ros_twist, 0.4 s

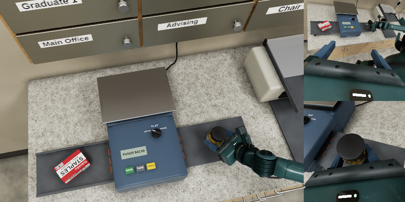R 335 -495 80, 77 -21 -61, -25 -97 2, 59. L 320 56 392, 25 -76 -60, -93 -37 8, 110. Camera 347 -107 999, 24 -37 -90, -83 -56 1

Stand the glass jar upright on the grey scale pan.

right_twist: {linear: {x: -0.005, y: 0.000, z: 0.094}, angular: {x: 0.00, y: 0.00, z: -0.02}}
right_gripper: {position: 0.049}
left_twist: {linear: {x: 0.000, y: 0.000, z: 0.000}, angular: {x: 0.00, y: 0.00, z: 0.00}}
left_gripper: {position: 0.110}
